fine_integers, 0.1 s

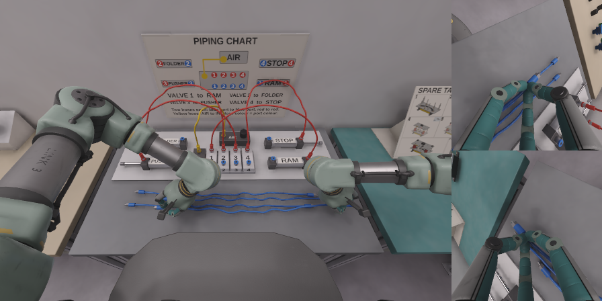R 373 -386 72, 2 -58 -81, -2 81 -58, 0, tips 0 -6 144, 8 0 147, -7 0 147. L 363 192 71, 0 58 -82, 0 82 58, 3, tips 0 9 146, 8 -3 149, -10 -3 148. Base. Head 0 50. Camera 103 -1 671, 64 0 -77, 0 -100 0
37275,-38575,7186,-408,29747,-9545,0,0,-649,14404,772,20,14747,-722,6,14740,36349,19232,7133,-42,-29919,-9545,266,0,904,14615,822,-259,14852,-984,-316,14803,0,0,0,-1,8736

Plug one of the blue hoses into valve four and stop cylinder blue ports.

37265,-38297,8050,-392,29907,-9065,3296,0,1313,13083,-2601,-1493,11763,2734,-1560,11758,36393,18918,7971,-48,-30055,-9079,0,0,443,14353,-388,196,14181,242,138,14233,-3,-2,-1,-7,8732
